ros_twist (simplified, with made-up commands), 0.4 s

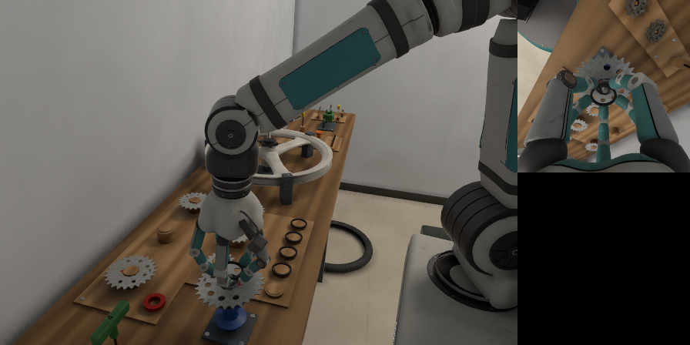R 437 161 131, 2 0 -100, 99 -10 2, 40, tips 0 -28 146, 26 -8 146, 16 22 146, -17 22 146, -27 -9 146. Camera 200 604 553, 35 -83 -44, -91 -40 2

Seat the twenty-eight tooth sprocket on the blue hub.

twist: {linear: {x: 0.004, y: 0.007, z: -0.038}, angular: {x: -0.01, y: 0.04, z: 0.01}}
gripper: {position: 0.025}
thumb: {thumb_x: 0.000, thumb_y: 0.000, thumb_z: 0.000}
index: {index_x: 0.000, index_y: 0.000, index_z: 0.000}
middle: {middle_x: 0.000, middle_y: 0.000, middle_z: 0.000}
ring: {ring_x: 0.000, ring_y: 0.000, ring_z: 0.000}
little: {little_x: 0.000, little_y: 0.000, little_z: 0.000}
